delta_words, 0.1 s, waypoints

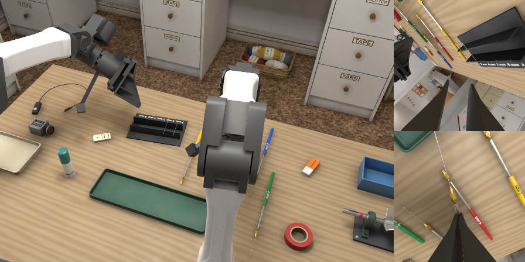R 81 769 662, 3 99 15, -74 -8 67, 3. L -146 731 818, 82 56 -15, -20 52 83, 28. Camera 1642, 2 71 70, 100 -2 0

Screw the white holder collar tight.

R right 25 down 19 near 14 ccw 5 tipright 2 close 3 L right 13 down 9 away 5 tipnear 16 ccw 13 tipleft 7 close 12
